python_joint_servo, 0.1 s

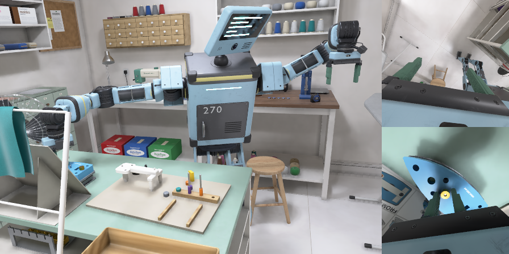R joints 65 88 -44 66 89 -88 125, 362 -730 962, 1 0 -100, -53 85 -1, 28. L joints 39 113 9 107 120 -108 20, 315 485 1226, 0 0 -100, 0 -100 0, 110. Torso joints 451. Base. Camera 1521 -241 1460, -95 5 -31, 7 100 -5
right.servo_j([1.128, 1.528, -0.769, 1.145, 1.548, -1.541, 2.184])
right.gripper.move(0.028)
left.servo_j([0.686, 1.964, 0.152, 1.864, 2.095, -1.890, 0.348])
left.gripper.move(0.110)
torso.move(0.451)
base.move(0.000, 0.000, 0.000)

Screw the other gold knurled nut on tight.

right.servo_j([1.115, 1.528, -0.753, 1.144, 1.547, -1.544, 1.665])
left.servo_j([0.687, 1.963, 0.152, 1.864, 2.094, -1.890, 0.348])
